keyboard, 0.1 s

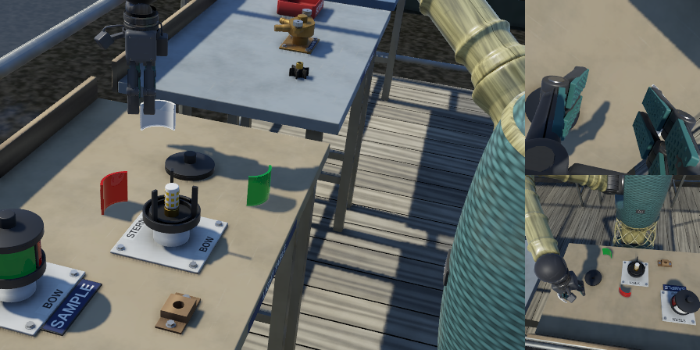R -189 616 1329, 0 100 0, -10 0 99, 62. Camera 722, 4 50 86, 100 -8 0

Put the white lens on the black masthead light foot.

> d3 w12
